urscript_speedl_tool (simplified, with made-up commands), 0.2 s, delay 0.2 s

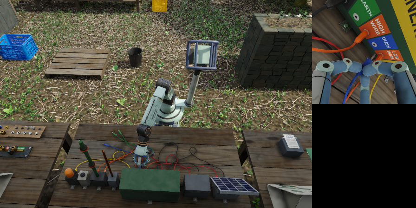R -110 1303 622, -12 75 -65, -91 -34 -23, 6, tips 0 -13 133, 6 3 127, -11 8 133. Base. Camera 1359, 0 74 67, 100 0 0

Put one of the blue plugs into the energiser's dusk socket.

speedl(in_tool([0.003, -0.003, 0.013, 0.01, -0.02, -0.03]), a=5)
rq_move(255)
set_thumb([0.000, 0.000, 0.000])
set_index([0.000, 0.000, 0.000])
set_middle([0.000, 0.000, 0.000])
set_base([0.000, 0.000, 0.00])
